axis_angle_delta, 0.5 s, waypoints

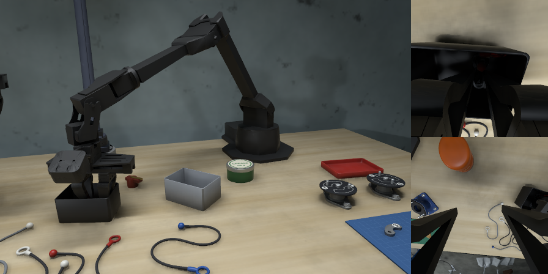R 249 -189 175, 1 -3 -100, -5 100 -3, 66. L 288 11 16, 0 -3 -100, 30 95 -3, 14. Camera 839 69 299, -92 28 -28, 30 95 -3

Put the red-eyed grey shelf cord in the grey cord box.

right position: 0.0 0.1 0.0; rotation: 0.70 -0.56 -0.44 0.8
left position: 0.0 0.0 0.0; rotation: 0.88 0.37 -0.30 0.5; gripper: 0.4
